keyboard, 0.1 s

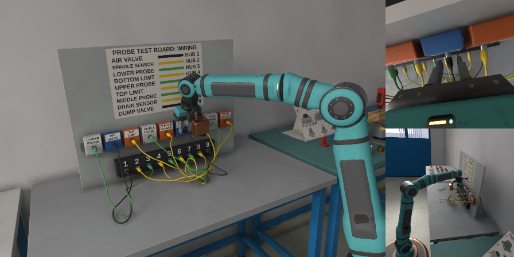R -54 387 1219, -17 93 33, 89 0 45, 33. Base. Camera 582, -2 30 95, 100 5 0

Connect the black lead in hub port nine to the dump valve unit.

> s1 x1
